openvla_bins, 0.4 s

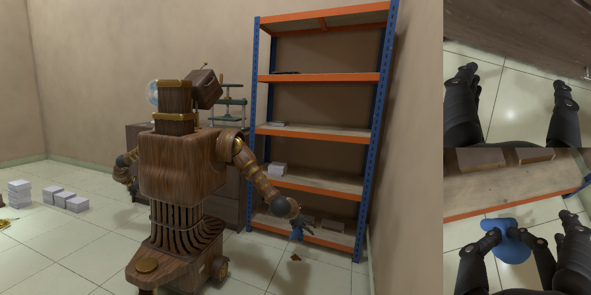R 504 504 1579, 49 67 56, 75 1 -66, 2, tips 0 -30 145, 23 77 145, 0 -10 141, -23 77 145. L -668 377 2088, 42 60 68, 90 -19 -40, 126, tips 0 76 145, 23 -74 147, 0 -74 147, -23 -74 147. Camera 1029, 2 -98 -21

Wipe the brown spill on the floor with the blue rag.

122 201 107 121 145 144 0 128 128 128 128 128 128 128 128 128 128 128 128 128 128 128 128 128 128 255 128 128 128 128 128 128 128 128 128 128 128 128
